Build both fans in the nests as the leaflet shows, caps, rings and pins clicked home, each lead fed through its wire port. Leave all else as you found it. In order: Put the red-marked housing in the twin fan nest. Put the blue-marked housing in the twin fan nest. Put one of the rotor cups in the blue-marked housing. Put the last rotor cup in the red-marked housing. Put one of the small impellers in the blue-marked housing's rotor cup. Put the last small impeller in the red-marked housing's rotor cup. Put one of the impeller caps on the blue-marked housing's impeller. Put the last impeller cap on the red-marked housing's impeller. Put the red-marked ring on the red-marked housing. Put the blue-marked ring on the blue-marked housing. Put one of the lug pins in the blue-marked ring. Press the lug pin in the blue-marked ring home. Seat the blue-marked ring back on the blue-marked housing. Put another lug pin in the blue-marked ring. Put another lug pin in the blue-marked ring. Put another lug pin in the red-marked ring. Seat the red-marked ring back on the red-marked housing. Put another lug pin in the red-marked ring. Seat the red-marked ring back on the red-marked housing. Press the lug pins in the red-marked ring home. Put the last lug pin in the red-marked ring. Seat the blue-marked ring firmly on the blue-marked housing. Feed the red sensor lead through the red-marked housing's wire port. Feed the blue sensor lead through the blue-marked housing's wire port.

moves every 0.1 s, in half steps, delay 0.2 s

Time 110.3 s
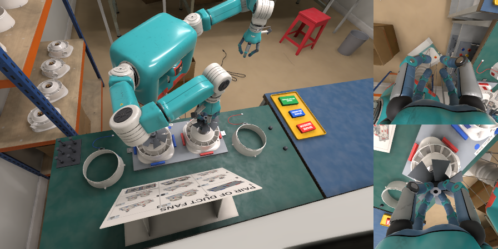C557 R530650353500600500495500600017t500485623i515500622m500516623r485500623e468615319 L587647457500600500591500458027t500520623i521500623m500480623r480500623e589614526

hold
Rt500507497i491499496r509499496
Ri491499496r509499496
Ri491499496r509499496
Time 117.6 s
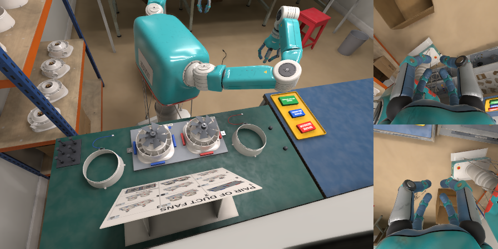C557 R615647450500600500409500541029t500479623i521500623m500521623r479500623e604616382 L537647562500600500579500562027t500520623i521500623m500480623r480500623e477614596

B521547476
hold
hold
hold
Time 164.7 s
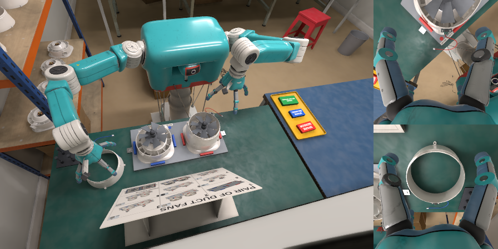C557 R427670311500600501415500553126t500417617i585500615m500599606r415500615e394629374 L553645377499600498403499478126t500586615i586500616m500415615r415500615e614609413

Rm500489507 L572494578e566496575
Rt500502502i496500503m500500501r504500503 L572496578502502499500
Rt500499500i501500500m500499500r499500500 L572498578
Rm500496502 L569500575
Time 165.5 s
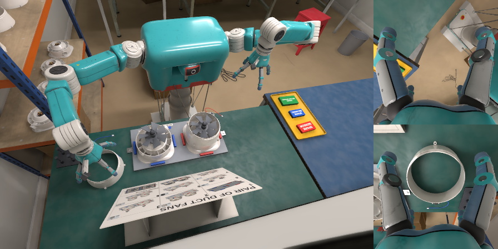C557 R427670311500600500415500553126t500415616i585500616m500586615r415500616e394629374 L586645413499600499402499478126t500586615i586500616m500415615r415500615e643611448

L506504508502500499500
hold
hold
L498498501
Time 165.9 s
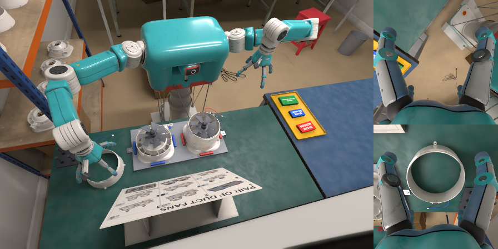C557 R427670311500600500415500553126t500415616i585500616m500586615r415500616e394629374 L590647417500600500402500478126t500586615i586500616m500415615r415500615e647612457

R500506503 Lt500491506i490500507m500508506r506500505
R500520503 Lt500487508i486500508m500512508r510500507
R498532501 Lt500487507i485500507m500513507r511500507
R500538500 Lt500490503i483500503m500515504r513500505
R501538502497498500500 Lt500492501m500514501r513500502
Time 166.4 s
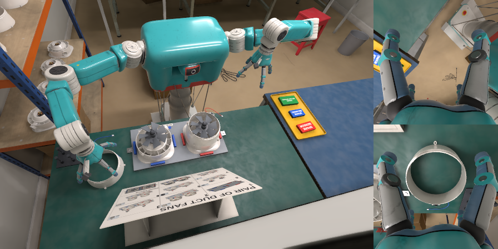C557 R427672312500600500415500553126t500415616i585500616m500585615r415500616e394630375 L590647417500600500402500478126t500579620i579500620m500419619r419500619e647612457

R500534503 Li489500500m500512500r511500501
R498520501500500500500 Li489500500m500511500r512500500
R498506501 Lt500497500i489500500m500512500r511500500
Lt500491500i489500500m500512500r511500500
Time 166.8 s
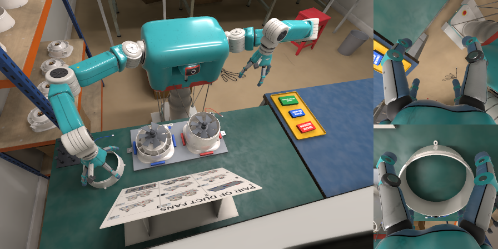C557 R427681311500600499415500552126t500415616i585500616m500585615r415500616e392633375 L590647417500600500402500478116t500567623i562500623m500437623r435500623e647612457

Lt500490500i489500500m500512500r511500500
Lt500490500i489500500m500512500r512500500
Lt500491500i488500500m500512500r511500500
Lt500491500i488500500m500512500r512500500
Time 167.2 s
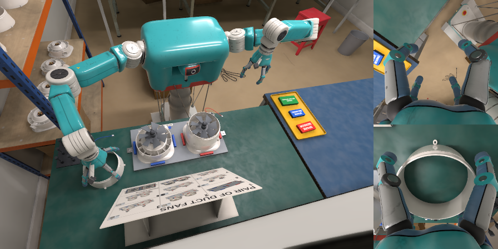C557 R427682311500600500415500552126t500415616i585500616m500585615r415500616e392633375 L590647417500600500402500478098t500561624i551500623m500449623r446500623e647612457

Lt500490500i488500500m500512500r512500500
Lt500490500i487500500m500512500r512500500
Lt500490500i487500500m500512500r512500500
Lt500488500i494500500m500505500r513500500
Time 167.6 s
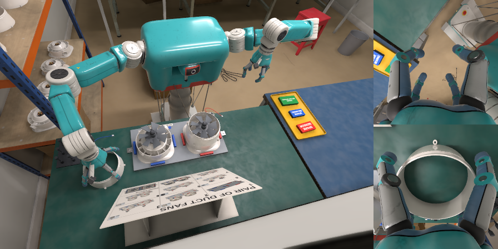C557 R427682311500600500415500552126t500415616i585500616m500585615r415500616e392633375 L590647417500600500402500478070t500548623i536500624m500464623r461500623e647612457

Lt500488500i494500500m500506500r506500500
Lt500487500m500504500r506500500
Lt500494499i497500499m500503499r503500499
Lt500493498i488500496m500512496r513500496
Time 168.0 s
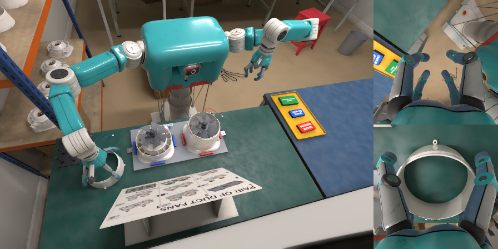C557 R427682311500600500415500552126t500415616i585500616m500585615r415500616e392633375 L590647417500600500402500478047t500534624i525500624m500474623r474500624e647612457

Rt500504503i496500503m500496503r504500503 Lt500496500i499500500m500501500r502500500
Rt500506504i494500504m500494504r506500504 Lt500494499i493500498m500507498r507500498
Ri494500504m500494504r506500504 Lt500487495i485500492m500516492r516500492
Rt500505503i493500504m500494504r507500504 Lt500499500i504500501m500497501r497500501
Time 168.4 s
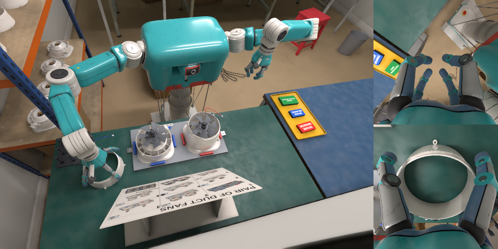C557 R427682311500600500415500552126t500416616i585500616m500585616r415500616e392633375 L590647417500600500402500478029t500525622i518500622m500482621r482500622e647612457

Rt500504502i494500503m500494503r506500503
Ri499500501m500494504r503500502 Lt500506503r488500505
Ri493500503m500492503r507500503
Rt500511504i477500507m500478507r522500507
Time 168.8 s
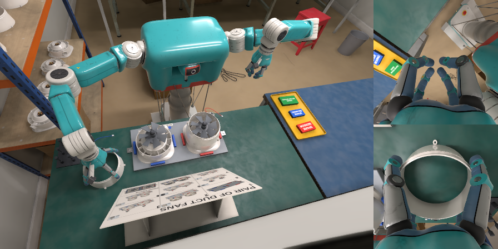C557 R427682311500600500415500552126t500421620i579500620m500579620r421500620e392633375 L590647417500600500402500478018t500518621i513500620m500487620r487500620e647612457

Rt500521506i462500508m500463507r537500507
Rt500524506i460500507m500461506r539500506
R501498502t500524506
R500482500
R500460500
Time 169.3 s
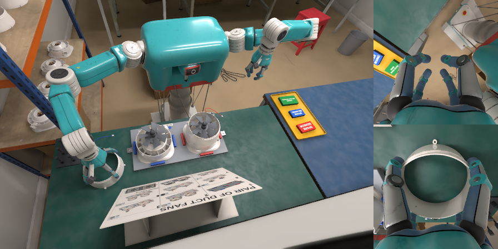C557 R427682312500600500415500552126t500424621i574500621m500574622r427500622e392633375 L590647417500600500402500478030t500522623i522500623m500478623r478500623e647612457

R501438502m500464506
R503426503
R517420512500504500500
R536422522500510500500
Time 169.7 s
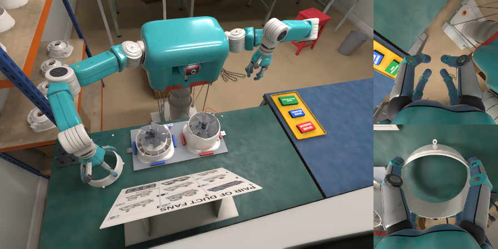C557 R427674311500600500415500552126t500424621i575500621m500574622r426500622e393631375 L590647417500600500402500478031t500522623i522500623m500478623r478500623e647612457

R552426532500518500500i461499507r537499506
R563432539500528500500i461499507m501464506r537499506
R571440543500534500500i461498507m501464506r537498506e523462494
R575448545500536500500i461498507m501464506r537498506e526452497
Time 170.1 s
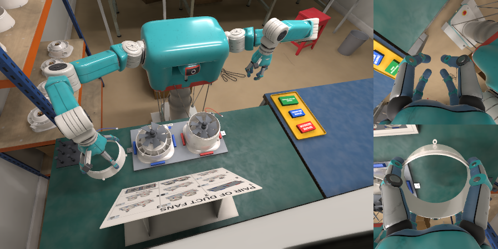C557 R433660315500600499418500557126t500424621i575500621m500574622r426500622e396625374 L590647417500600500402500478031t500522623i522500623m500478623r478500623e647612457

R576454546502536499500i461498507m501465506r537498506e529458494
R578462548502536499500i461498507m501465506r536498506e532472489
R579472546500536500500i461498507m501465506r536498506e535478487
R583478548500536500500i461498507m501465506r536498506e538466492
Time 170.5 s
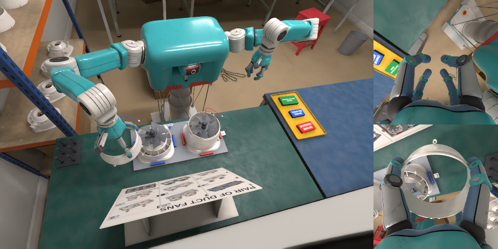C557 R451646325500600499438501578126t500424621i575500621m500574622r426500622e402616373 L590647417500600500402500478031t500522623i522500623m500478623r478500623e647612457

R580488548502536499500i461497507m501465506r536497506e538470492
R569500544502534499500i461497507m501465506r536497506e535484489
R549512532502526499500i461497507m501465506r536497506
R529516520500516500500i461497506m501465506r536497506
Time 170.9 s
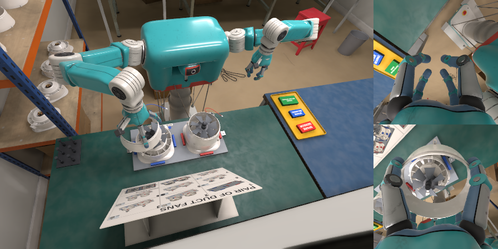C557 R469642335500600499462501592126t500424621i575500621m500574622r426500622e410610370 L590647417500600500402500478031t500522623i522500623m500478623r478500623e647612457

R513512510500508500500i460497506m501465506r536497506
Ri460497506m501465506r536497506
Ri461496506m502465506r536496506
Ri461496506m502465506r536496506
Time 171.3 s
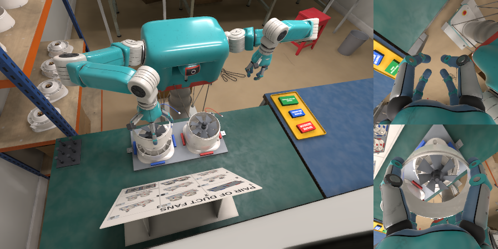C557 R477645339500600500475500597126t500424621i575500621m500574622r426500622e413610369 L590647417500600500402500478031t500522623i522500623m500478623r478500623e647613457

Ri460496506m502465506r536496506
Ri460496506m502466506r536496506
Ri460496506m502466506r536496506
Ri460496506m502466506r536496506
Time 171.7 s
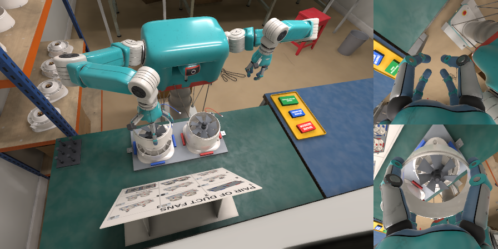C557 R477646339500600500475500597126t500424621i575500621m500574622r426500622e413610369 L590647417500600500402500478031t500522623i522500623m500478623r478500623e647613457

Rt501524506i460496506m502466506r536496506
Ri460496506m502466506r536495506
R498498501i460495506m502466506r536495506
R497512503500502500500t501525506i460495506m502466506r536495506
R495530504i460495506m502466506r536495506
R495544504500502500500i460495506m502467506r536495506
R498550504i460495506m502467506r536495506
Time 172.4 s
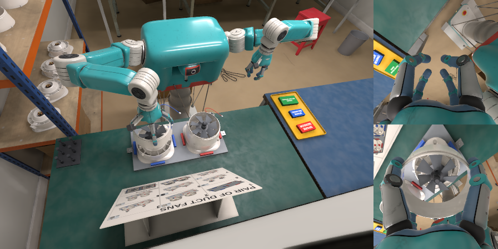C557 R477647339500600500475500597126t500424621i575500621m500574622r426500622e413610369 L590647417500600500402500478031t500522623i522500623m500478623r478500623e647613457

R500550503i460495506m502467506r536495506
R500548503t501525506i460495506m502467506r536495506
R498538501t501525506i460495506m502467506r536495506
R498526501t501525506i460495506m502467506r536495506
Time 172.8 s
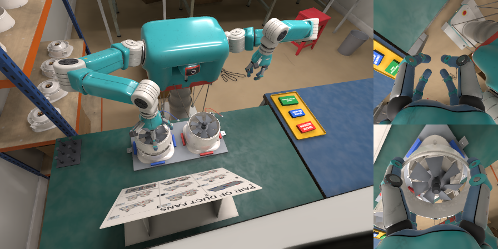C557 R477659340500600500476500597126t500424621i575500621m500574622r426500622e411615368 L590647417500600500402500478031t500522623i522500623m500478623r478500623e647613457

R500520503t501525506i460495506m502468506r536495506
R500520503t501525506i460495506m502468506r535495506
R500520503t501525506i460495506m502468506r535494506
R498526501t501525506i460494506m502468506r535494506
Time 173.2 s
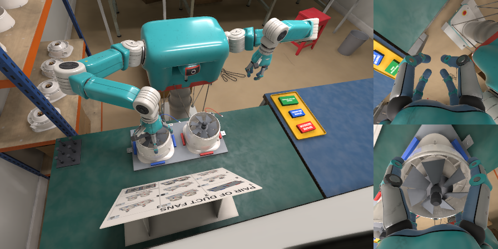C557 R477665340500600499476501597126t500424621i575500621m500574622r426500622e410618367 L590647417500600500402500478031t500522623i522500623m500478623r478500623e647613457

R498526501t500523506i461500507m500461506r539500506
hold
R498526501
R498524501
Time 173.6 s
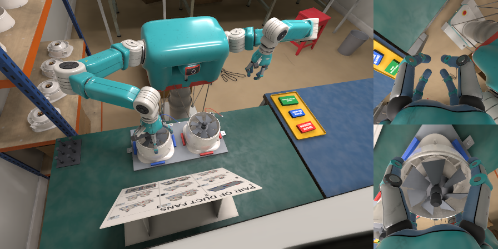C557 R477666340500600499476501597126t500424621i575500621m500574622r426500622e410618367 L590647417500600500402500478031t500522623i522500623m500478623r478500623e647612457

R498508501
R498492501
R498488501
hold
